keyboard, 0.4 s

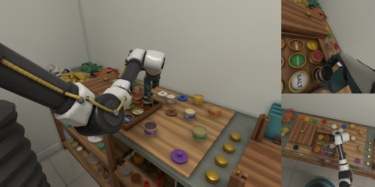R 26 362 692, 0 100 -1, -5 1 100, 43, tips 15 16 124, 24 74 125, 6 74 125, -10 43 56, -22 41 51. Base. Camera 456, -2 45 89, 100 3 0

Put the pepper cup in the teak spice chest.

> a3 f11 w6 x14
